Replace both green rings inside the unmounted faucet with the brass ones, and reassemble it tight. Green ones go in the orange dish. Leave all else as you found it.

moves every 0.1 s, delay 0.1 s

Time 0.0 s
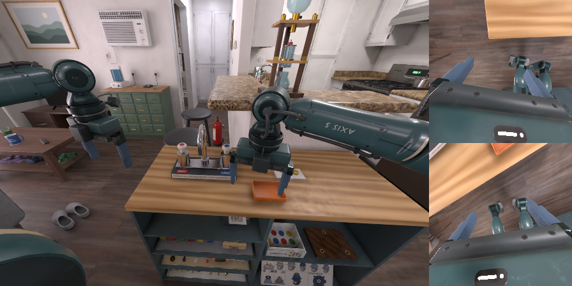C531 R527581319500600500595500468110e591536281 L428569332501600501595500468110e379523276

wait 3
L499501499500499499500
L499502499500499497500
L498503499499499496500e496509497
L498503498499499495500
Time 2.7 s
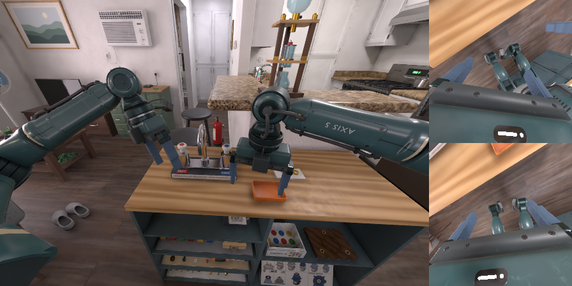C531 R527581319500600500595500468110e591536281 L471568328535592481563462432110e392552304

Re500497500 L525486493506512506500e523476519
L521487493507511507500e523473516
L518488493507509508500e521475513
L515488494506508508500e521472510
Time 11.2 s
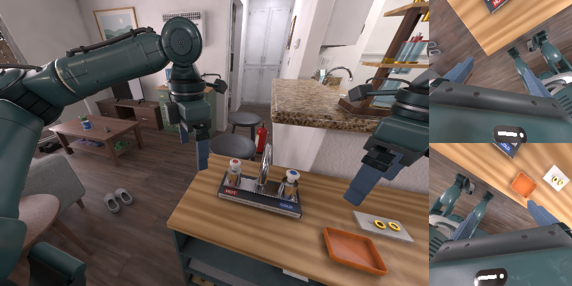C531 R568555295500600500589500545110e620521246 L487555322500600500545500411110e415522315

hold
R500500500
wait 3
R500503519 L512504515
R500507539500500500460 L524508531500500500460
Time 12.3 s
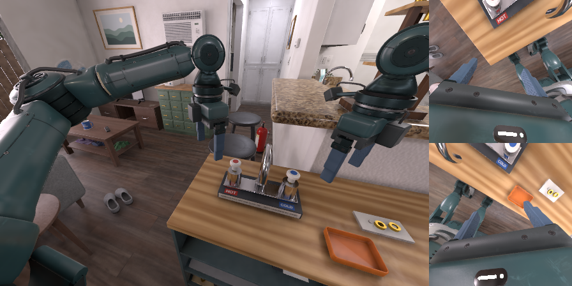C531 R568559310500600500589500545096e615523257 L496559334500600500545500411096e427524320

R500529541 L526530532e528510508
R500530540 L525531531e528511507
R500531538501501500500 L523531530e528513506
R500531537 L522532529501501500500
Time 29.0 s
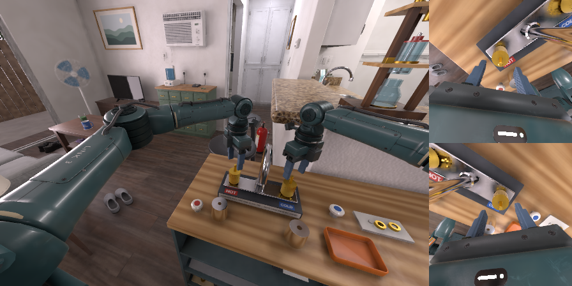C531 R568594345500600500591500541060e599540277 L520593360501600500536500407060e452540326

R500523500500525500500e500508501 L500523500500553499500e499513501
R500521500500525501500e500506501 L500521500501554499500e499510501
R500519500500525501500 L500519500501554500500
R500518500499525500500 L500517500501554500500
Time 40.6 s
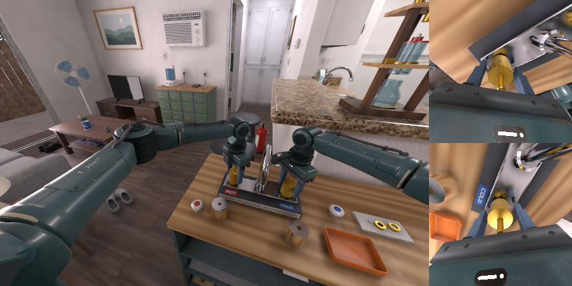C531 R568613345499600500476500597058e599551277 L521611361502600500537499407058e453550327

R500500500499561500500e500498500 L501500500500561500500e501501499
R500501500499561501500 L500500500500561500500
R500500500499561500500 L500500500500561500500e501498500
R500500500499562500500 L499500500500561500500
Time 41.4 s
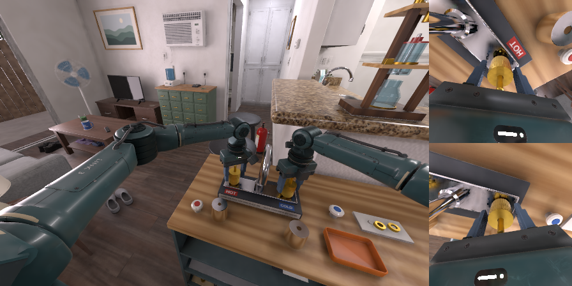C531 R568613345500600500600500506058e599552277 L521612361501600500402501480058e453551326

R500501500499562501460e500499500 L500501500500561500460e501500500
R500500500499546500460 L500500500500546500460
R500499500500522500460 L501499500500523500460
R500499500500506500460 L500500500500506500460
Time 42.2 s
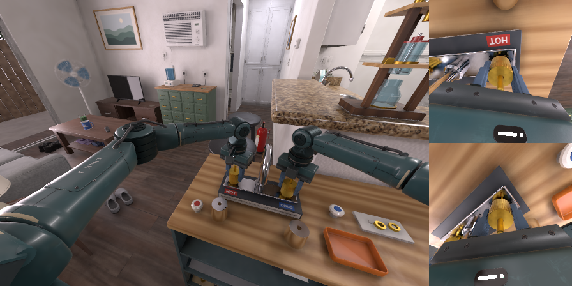C531 R568613345500600499571500430044e599551277 L521611361501600500420501560043e453550326

R500499500501439500500 L500500500500439500500
R500499500501438500500e502498498 L500500500500439500500
R500499500501438501500 L500500500500439500500
R500499500501439501500 L500500500500439500500e499498500
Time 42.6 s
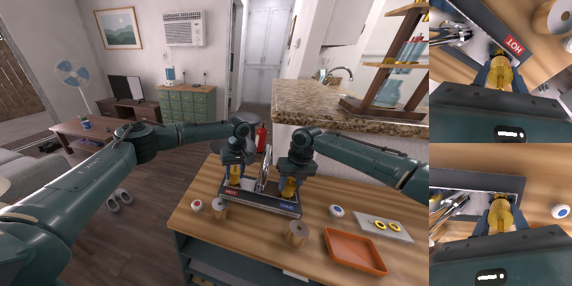C531 R568613345500600499599500510044e599551277 L521611361501600500403501476043e453550326

R500499500501439501500 L500500500500438501500
R500499500501439501500e502498498 L499500500499438501500
R500499500501439501500 L499500500499439500500
R500499500501438501500 L499500500499439500500
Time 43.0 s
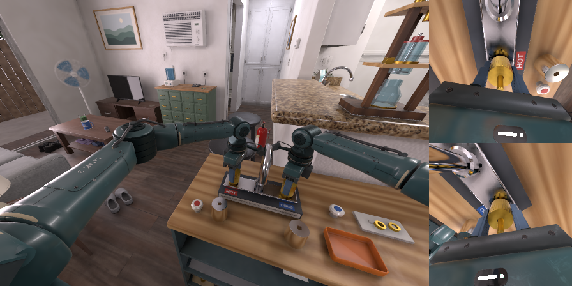C531 R568613345500600499556501583044e599552277 L521611361502600501456501410043e453550326

R500499500501439501500e502499499 L499500500499439500500e501499500
R500499500501438501500 L499500500499438500500
R500499500501438501500 L499500500499438500500
R500499500501439500500e502498499 L499499500499438500500e502500500
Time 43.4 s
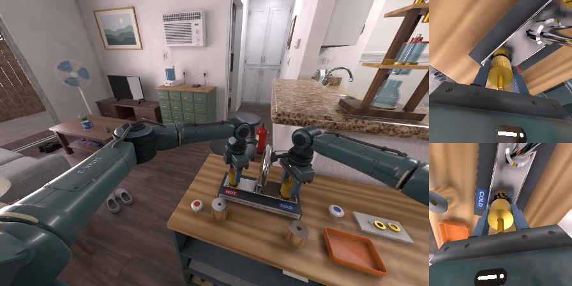C531 R568613345500600499472501596044e599551277 L521611361501600501540500408043e453550327

R500498500502439501500 L499498499499439500500
R500496501502439501500 L500497499499438500500e501498500
R500495501502439501500 L500496499499439499500
R500495501502454501500 L500495499499454499500
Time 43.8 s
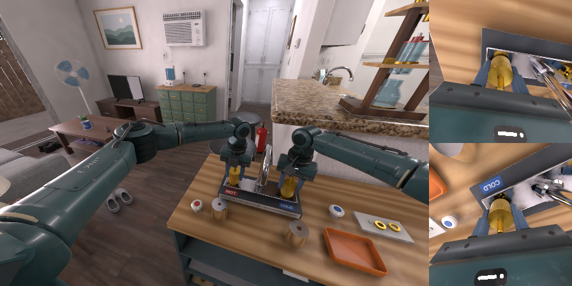C531 R568613345500600499413501550044e599551277 L521611361501600501593500462043e453550326

R500495501501477501500 L500495499499477499500e501496501
hold
hold
R500499499500500500500 L500499499500500500500
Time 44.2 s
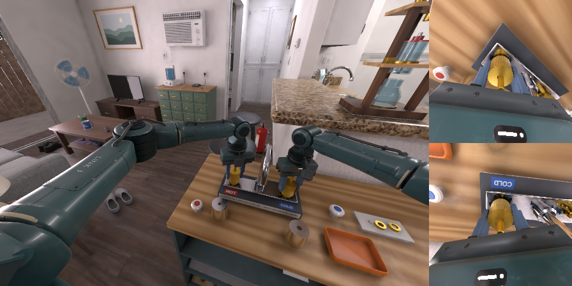C531 R568612345501600499400501499044e599551277 L520611361501600501599499514043e453549326

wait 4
R500500500500500500500
hold
hold
hold
R500500499500500500514 L500500499500500500515
hold
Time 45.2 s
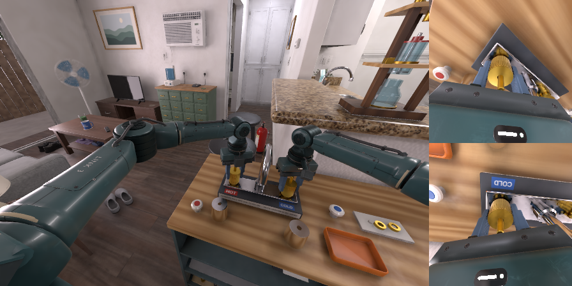C531 R568612345501600499400501499044e599551277 L521611361501600501599499515043e453549326

L500500500
R500500500
R500500501501508501500 L500500500499507500500
R500499501501530501500 L500500500499529499500
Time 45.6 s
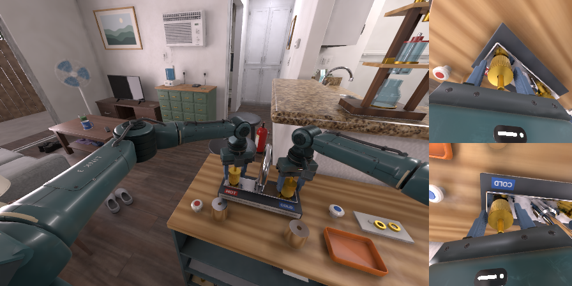C531 R568612345501600499400501499058e599551277 L521611361501600501599499515058e453549327

R500500501500550501500 L500500500500550499500
R499500500500559501500e500499500 L499501500500560500500e499500501
R499500500499561500500 L500501500500561500500
R500499500499561500500 L501500500500561500500
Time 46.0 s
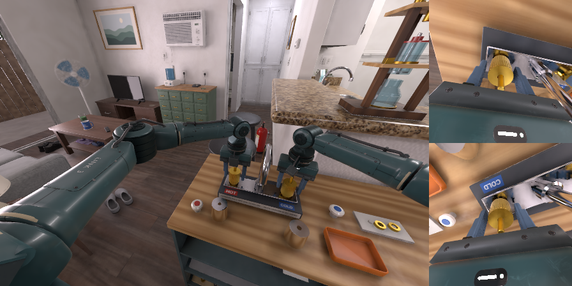C531 R568612345499600500417500555058e599552277 L521611361501600500590499457058e453550327

R500500500499561500500 L500500500500561500500e501501500
R500500500500561500500 L500500500501561500500
R500500500500561500500e501499500 L500500500501562499500e498498499
R500500500499561500500 L500500500500562499500
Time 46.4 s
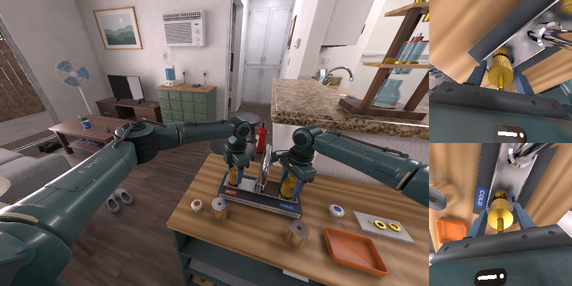C531 R568612345500600500478500598058e599553277 L521611361501600500535500406058e453550327

R500500500499562501500 L499500501500562500500
R500501500499562501500e500501500 L500500500500561500500
R500500500499562500500 L500500500500561500500
R500499500500561500500 L500499500500561500500e501498500
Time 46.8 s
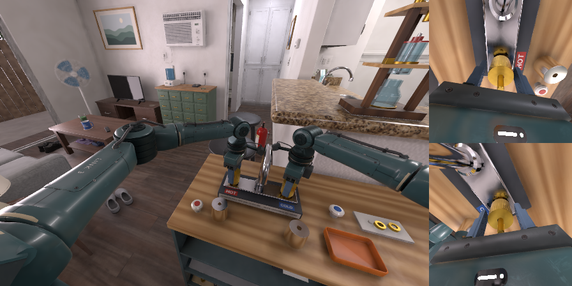C531 R568613345499600500569501572058e599553277 L521611361501600500441501419058e453551327

R500500500500561500500e500500501 L500500500501561500500
R501500500499561500500 L500500500501561499500
R499499500499561501500 L500500500500561499500
R499501499499561501500e501499500 L500500500500561500500e501500499
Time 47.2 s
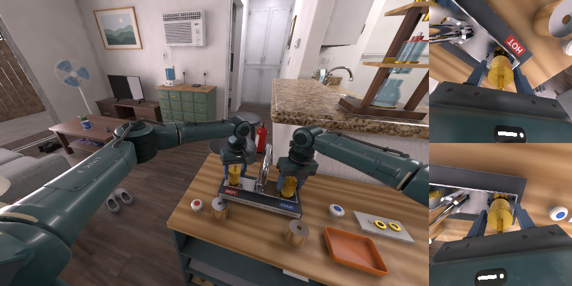C531 R568612345500600500600500493058e599553277 L521610361501600500400501493058e453550327

R501500500500554500460 L500500500500554500460
R501499500500532500460 L500500500500532500460
R500500500500511500460 L499501500500511500460
R500500500500502500490 L500500500500502500490
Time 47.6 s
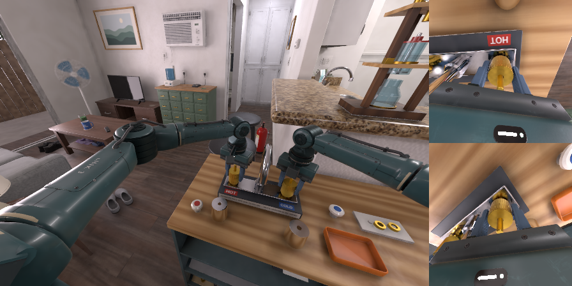C531 R568612345500600500571500429043e599553277 L521611361501600500420501560044e453550327

R500501500500493500490 L500500500500493500490
R500500500500471500490 L500500500500471500490
R500500500501450500500 L500500500500450500500e499498500
R500500500501440500500 L500500500500440500500
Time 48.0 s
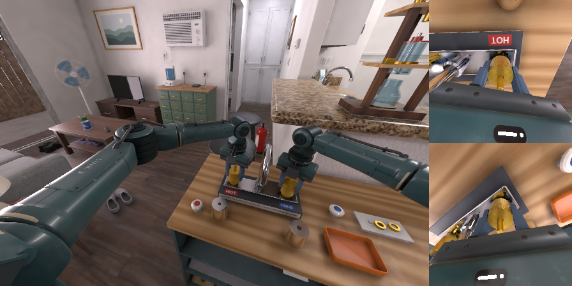C531 R568612345500600500581500441043e599553277 L521611361501600500412501547044e453551327

R500500500501438500500 L500500500500438500500
R500500500501438500500e501498499 L500500500500439500500e500499501
R500500500501438500500 L500500500500439500500
R500500500501439500500 L500500500499439500500
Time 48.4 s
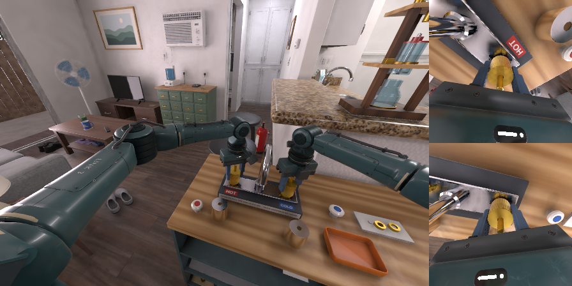C531 R568612345500600499597500523043e599553277 L521611361502600500407502464044e453550327

R500500500501439501500 L500500500499438500500e500498500
R500500500501439501500e501498500 L500500500499438500500
R500500500501438501500 L500500500499438500500
R500500500501438501500 L500500500499439500500
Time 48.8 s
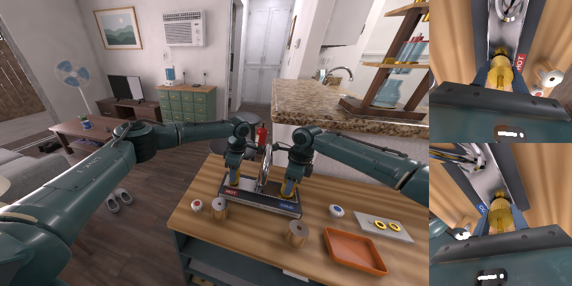C531 R568612345500600499545501589043e599552277 L521611361502600501468501405044e453549327

R500500500501438501500e501499500 L500500500499439500500
R500500500501439501500 L500500500499439500500
R500500500501439501500 L500500500499438500500e501497500
R500499500501439501500 L500499500499438500500
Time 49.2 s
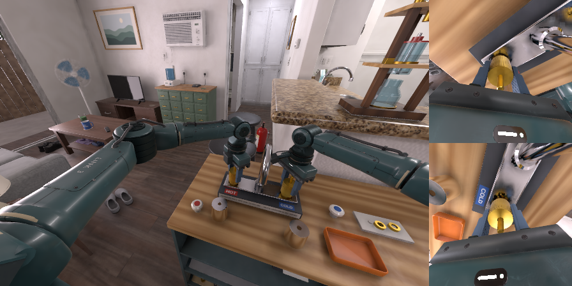C531 R568612345500600499460501592043e599552277 L521611361501600501552500414044e453550327

R500498500501439501500e502496499 L500498500499439500500
R500497500501438501500 L500496500499438499500
R500496500501446501500 L500496500499446499500
R500496500501468501500 L500495500499467499500
